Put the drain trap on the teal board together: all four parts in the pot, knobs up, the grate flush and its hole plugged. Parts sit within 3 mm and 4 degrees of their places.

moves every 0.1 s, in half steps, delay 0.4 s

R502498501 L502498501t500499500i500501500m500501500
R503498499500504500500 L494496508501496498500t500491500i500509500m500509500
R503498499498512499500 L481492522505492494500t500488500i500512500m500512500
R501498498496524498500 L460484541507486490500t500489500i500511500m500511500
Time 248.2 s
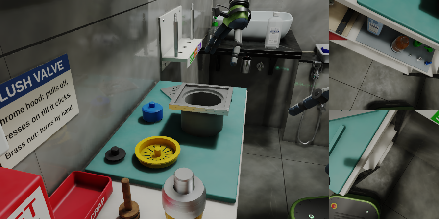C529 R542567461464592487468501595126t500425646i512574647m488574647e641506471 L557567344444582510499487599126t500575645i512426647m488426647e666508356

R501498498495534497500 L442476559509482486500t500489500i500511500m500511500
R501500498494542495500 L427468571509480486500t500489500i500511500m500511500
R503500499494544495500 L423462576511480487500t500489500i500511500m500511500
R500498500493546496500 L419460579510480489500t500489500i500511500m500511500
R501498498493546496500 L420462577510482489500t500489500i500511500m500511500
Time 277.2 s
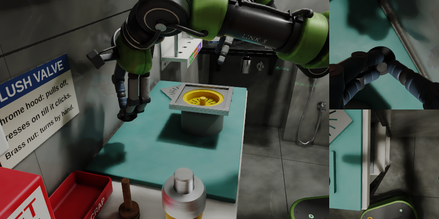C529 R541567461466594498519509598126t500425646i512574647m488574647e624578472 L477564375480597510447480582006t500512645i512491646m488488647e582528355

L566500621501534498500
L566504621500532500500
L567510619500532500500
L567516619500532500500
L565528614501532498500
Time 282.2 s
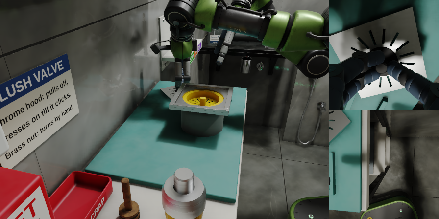C529 R541567461466594498519509598126t500425646i512574647m488574647e623578472 L508580435501600500500500600004t500511644i512492646m488489646e589532387

hold
hold
L504476497501494503500
L504454495502488505500
L505424494505478512500
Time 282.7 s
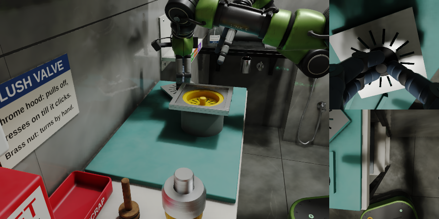C529 R541567461466594498519509598126t500425646i512574647m488574647e624578472 L508579435500600500501500600004t500511644i512492646m488489646e589532387

L506404487506468514500
L510390474508462515500
L512392457509458513500
L517414433508458511500
L518440413507458508500
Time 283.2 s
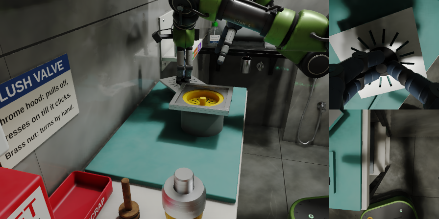C529 R541567461466594498519509598126t500425646i512574647m488574647e624578472 L508571434496600501493498600004t500511644i512492646m488489646e591535386

L522468391504456500500
L523484380504456495500
L524496374502454492500
L523502375501456489500
L523508380498456486500
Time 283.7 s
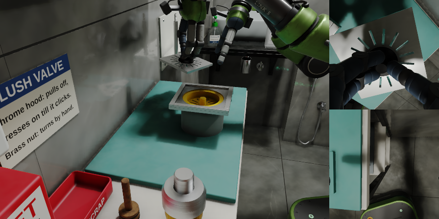C529 R541567461466594498519509598126t500425646i512574647m488574647e624578472 L511553423487599504465491593004t500511644i512492646m488489646e594543382

L520514390497460483500
L516520412497466483500
L512524439495474487500
L507518468
hold
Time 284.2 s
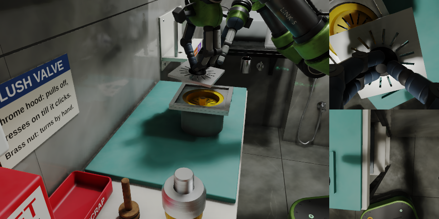C529 R541567461466594498519509598126t500425646i512574647m488574647e624578472 L515553398493600502437494577004t500511644i512492646m488489646e598551371

hold
hold
L503498499500500500500
hold
hold
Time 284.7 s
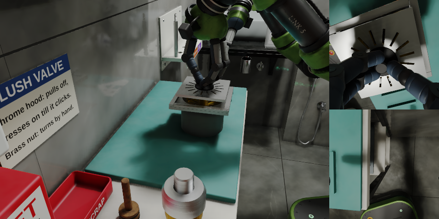C529 R541567461466594498519509598126t500425646i512574647m488574647e624578472 L517557388500600500426500567004t500511644i512492646m488489646e599553367

L502498501
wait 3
L500504500498498499500
L500510500496498498500
L500512500
L500512500
L501510498
L503512499
L503512499
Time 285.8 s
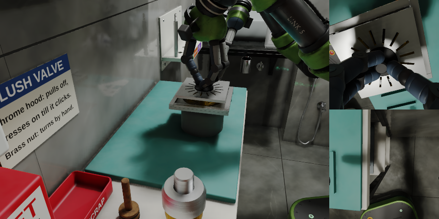C529 R541567461466594498519509598126t500425646i512574647m488574647e624578472 L516558388501600499426501567004t500511644i512492646m488489646e599553367

L503512499
hold
hold
L503500499t500490496i500510496m500510496
hold
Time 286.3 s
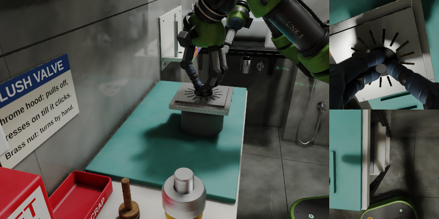C529 R541567461466594498519509598126t500425646i512574647m488574647e624578472 L516561388501600498426502567004t500511644i512492646m488489646e600554367

hold
L503502499
L504504500502500501500
L504514500504500502500
L504526500
L503536499
L503542499
L503544499t500489496i500508497m500508498
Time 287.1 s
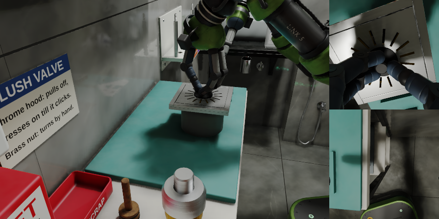C529 R541567461466594498519509598126t500425646i512574647m488574647e624578472 L516562388500600499426501567003t500511644i512492646m488489646e600554367

hold
hold
hold
hold
L503518499
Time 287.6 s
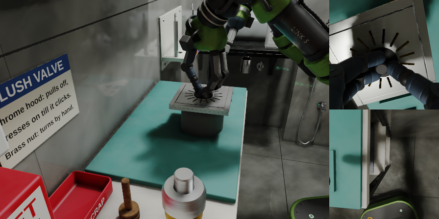C529 R542567461465594498519509598126t500425646i512574647m488574647e624577472 L516563388498600500426498567003t500511644i512493645m488489645e601555367

L503500499t500492497i500506498m500506498
L503496499t500497499i500502499m500502499
L505492498t500501500i500499500m500499500
L505474498t500502500i500499500m500499500
L508452497501500503500t500503500i500498500m500498500
L508422493501500512500t500504500i500496500m500497500
L511406486502500523500m500497500
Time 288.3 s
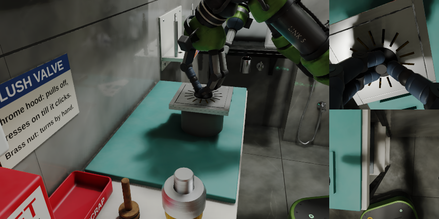C529 R541567461466594498519509598126t500425646i512574647m488574647e624578472 L516563388500600500426500567004t500511644i512492645m488488645e600555367

L515410469501500530500i500494500
L522426451503500530500t500502501i500494501m500498501
L529452427502500532500t500503501m500498501
L535472410502500532500m500498501
L536488413501500530500i500498500m500498500
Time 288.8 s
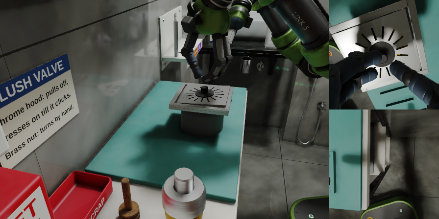C529 R541567461466594498519509598126t500425646i512574647m488574647e624578472 L517553387495600500426496567012t500516644i512488646m488485646e599553367

L531496426501500525500
L521498452i500499500
hold
hold
hold
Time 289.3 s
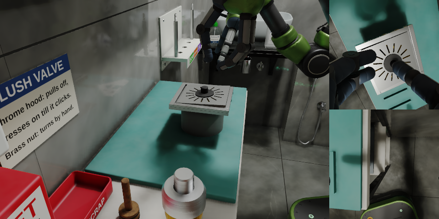C529 R541567461466594498519509598126t500425646i512574647m488574647e624578472 L521542374472596502429478567020t500519645i512482646m488482647e604559359

hold
hold
L498506513501500494500t500499500i500501500m500501500
L491514527500498487500t500496499i500504499m500504499
L483524548497498474500t500499500i500501500m500501500
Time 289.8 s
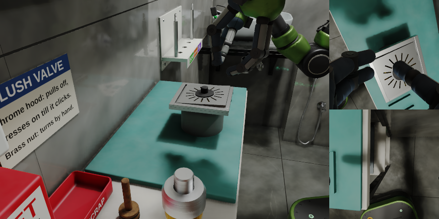C529 R541567461466594498519509598126t500425646i512574647m488574647e624578472 L524542368466594502430473566021t500519645i512481646m488481646e608562356

L476532562496498467500t500495499i500504499m500504499
L473538574497496461500t500499500i500501500m500501500
L474542576496496458500t500496499i500504499m500503499
L477542569497496461500t500503501i500499501m500499501
L481540557496498467500t500503501
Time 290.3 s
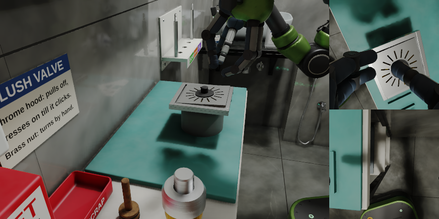C529 R541567461466594498519509598126t500425646i512574647m488574647e624578472 L522545372475597501428480566017t500517645i512483646m488483646e606561358

L488540539497498479500
L495542520499500488500
L500538509
L502534501
hold
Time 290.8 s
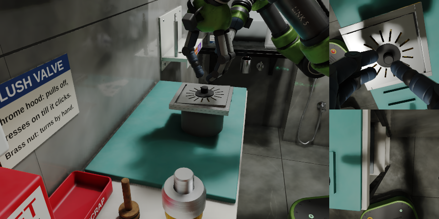C529 R541567461466594498519509598126t500425646i512574647m488574647e624578472 L517554386502600498424503565016t500517645i512484646m488484646e597552366

L501510498
hold
Lt500496500i500504500m500504500
L503500499i500505500m500505500
L503500499t500495500i500505500m500505500
